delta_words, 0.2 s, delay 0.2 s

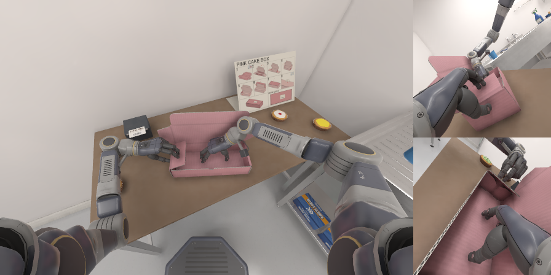R 39 613 379, -3 100 -2, -100 -3 -4, 96, tips 16 -7 123, 24 105 124, 6 103 126, -10 40 66, -21 39 60. L -147 550 349, 69 73 4, -73 69 -3, 45, tips 15 -17 124, 24 -77 125, 7 -77 125, -10 -40 66, -21 -39 60. Base. Head 0 50. Camera 629, 0 77 64, 100 0 0

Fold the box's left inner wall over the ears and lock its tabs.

R right 1 down 16 near 3 tipnear 1 ccw 1 tipright 2t497500500i500501500m501513499r500500500l501500499 L right 4 down 2 away 2 tipright 2 open 1t500499500i499500500m499500500r500500501l500499499 B500500500 E501500
